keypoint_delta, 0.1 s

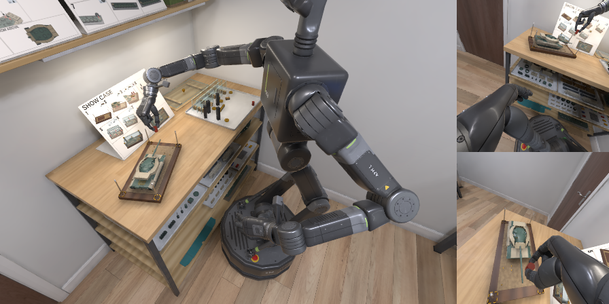R -330 643 818, 24 96 -15, -56 1 -83, 3, tips 15 34 124, 16 59 125, 6 45 62, -10 43 56, -22 42 51. L 98 750 436, 12 66 74, 98 -21 3, 96, tips 15 12 123, 21 -106 124, 4 -106 125, -13 -107 122, -28 -104 102. Base. Camera 804, 0 70 71, 100 -1 0

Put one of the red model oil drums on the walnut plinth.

R467526480496501494500501502t503523491i505477490m500500500r500500500l500500500 L500500500 B500500500
